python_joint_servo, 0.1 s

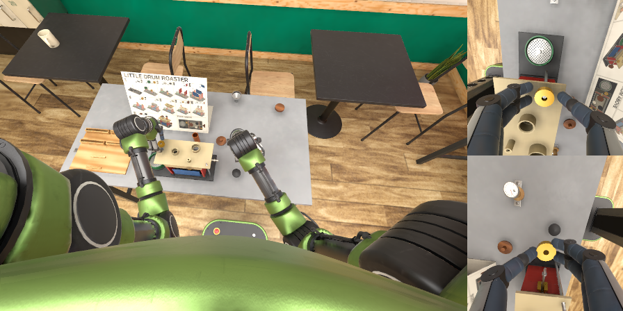R joints -37 -1 108 -17 -70 -155, 447 19 180, 1 -1 -100, -97 -22 -1, 20, tips 0 -19 145, 12 18 147, -12 18 147. L joints 26 -3 111 17 -73 155, 463 371 181, -3 -2 -100, 100 0 -3, 38, tips 0 28 145, 12 -27 147, -12 -27 147. Torso joints 782. Base. Camera 92 7 957, 40 4 -91, 10 -100 0
right.servo_j([-0.653, -0.016, 1.879, -0.297, -1.220, -2.709])
right.gripper.move(0.020)
right.move_thumb(0.000, -0.019, 0.145)
right.move_index(0.012, 0.018, 0.147)
right.move_middle(-0.012, 0.018, 0.147)
left.servo_j([0.453, -0.058, 1.935, 0.304, -1.281, 2.699])
left.gripper.move(0.038)
left.move_thumb(0.000, 0.028, 0.145)
left.move_index(0.012, -0.027, 0.147)
left.move_middle(-0.012, -0.027, 0.147)
torso.move(0.782)
base.move(0.000, 0.000, 0.000)

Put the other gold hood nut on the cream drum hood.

right.servo_j([-0.797, 0.048, 1.883, -0.277, -1.289, -2.731])
right.gripper.move(0.006)
right.move_thumb(0.000, -0.004, 0.139)
right.move_index(0.012, 0.005, 0.142)
right.move_middle(-0.012, 0.007, 0.142)
left.move_thumb(0.000, 0.029, 0.145)
left.move_index(0.012, -0.028, 0.147)
